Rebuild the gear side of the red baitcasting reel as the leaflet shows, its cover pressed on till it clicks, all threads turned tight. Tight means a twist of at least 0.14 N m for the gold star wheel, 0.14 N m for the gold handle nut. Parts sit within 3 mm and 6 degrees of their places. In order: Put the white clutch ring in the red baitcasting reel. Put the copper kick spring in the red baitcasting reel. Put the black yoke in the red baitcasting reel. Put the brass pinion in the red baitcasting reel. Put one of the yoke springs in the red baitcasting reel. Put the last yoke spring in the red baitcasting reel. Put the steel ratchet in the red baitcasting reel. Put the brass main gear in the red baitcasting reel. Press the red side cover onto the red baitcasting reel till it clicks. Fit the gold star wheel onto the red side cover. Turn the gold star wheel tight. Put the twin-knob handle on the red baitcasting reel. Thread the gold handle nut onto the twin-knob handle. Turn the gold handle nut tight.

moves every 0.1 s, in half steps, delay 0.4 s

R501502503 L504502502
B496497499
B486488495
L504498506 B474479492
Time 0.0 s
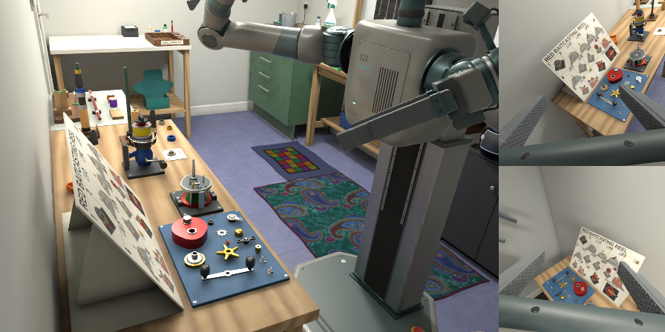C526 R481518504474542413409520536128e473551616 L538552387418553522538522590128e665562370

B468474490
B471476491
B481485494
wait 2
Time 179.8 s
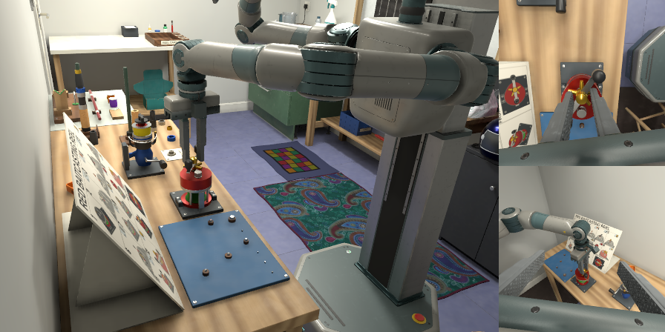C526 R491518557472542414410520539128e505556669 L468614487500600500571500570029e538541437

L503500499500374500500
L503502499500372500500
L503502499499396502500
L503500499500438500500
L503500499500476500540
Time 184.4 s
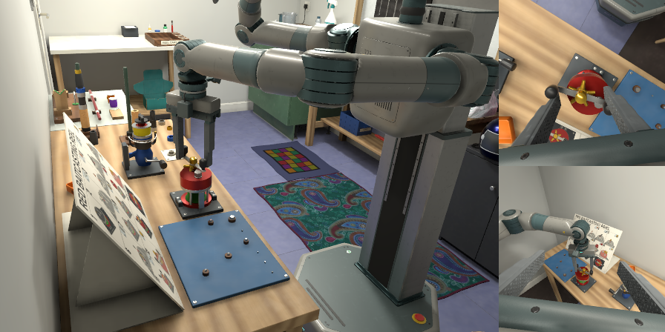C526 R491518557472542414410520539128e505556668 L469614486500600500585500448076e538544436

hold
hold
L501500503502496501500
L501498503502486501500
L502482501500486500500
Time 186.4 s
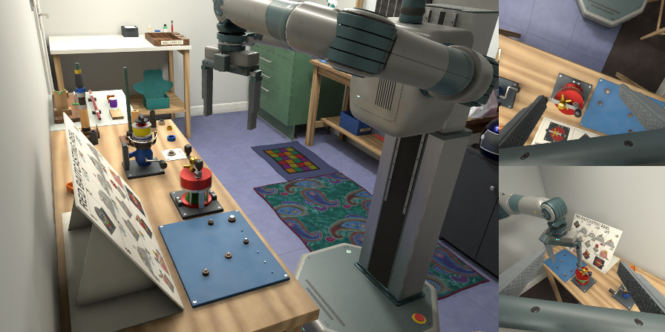C526 R491518557472542414410520539128e505556669 L492586489499600500581500441128e548526425

hold
hold
hold
hold
hold
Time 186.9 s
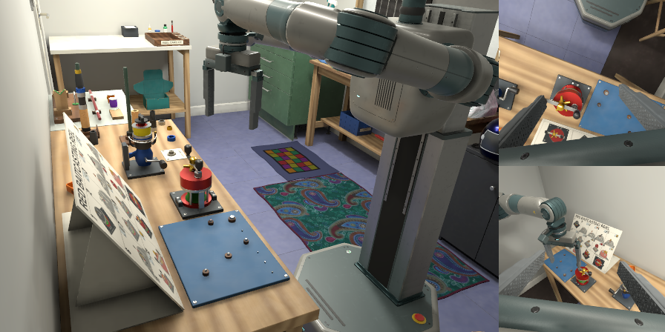C526 R491518557472542414410520539128e505556669 L492586489500600500581500441128e548526426

hold
hold
hold
hold
hold
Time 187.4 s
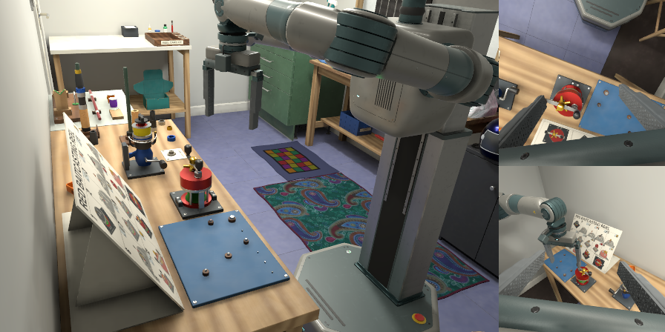C526 R491518557472542414410520539128e505556669 L492586489500600500581500441128e548526426

done
